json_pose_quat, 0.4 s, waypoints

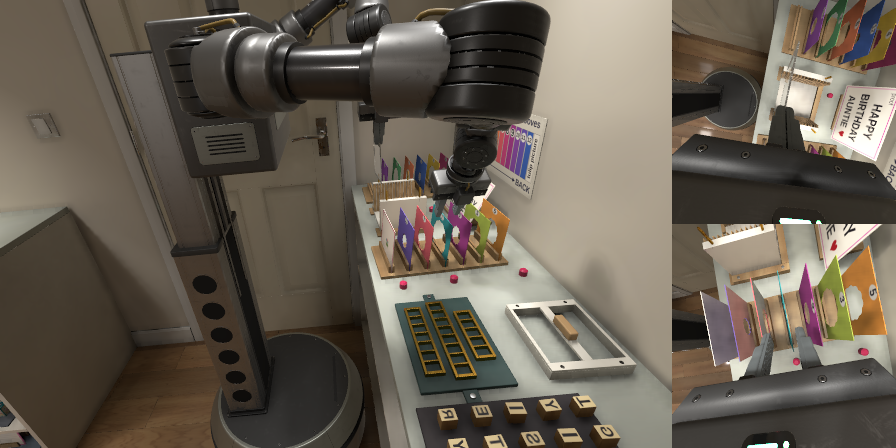R 497 -125 159, -2 48 -88, 100 4 0, 32. L 378 123 275, 0 33 -94, 100 0 0, 0. Base. Camera 235 -813 515, 0 88 -47, 100 -5 -8
{"right": {"position": [0.497, -0.125, 0.159], "rotation": [0.178, -0.673, -0.697, -0.172], "gripper": 0.032}, "left": {"position": [0.378, 0.123, 0.275], "rotation": [0.118, -0.696, -0.698, -0.120], "gripper": 0.000}, "base": [0.000, 0.000, 0.000]}

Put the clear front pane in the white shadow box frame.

{"right": {"position": [0.498, -0.124, 0.159]}, "left": {"position": [0.379, 0.116, 0.247], "rotation": [0.116, -0.697, -0.698, -0.119]}}
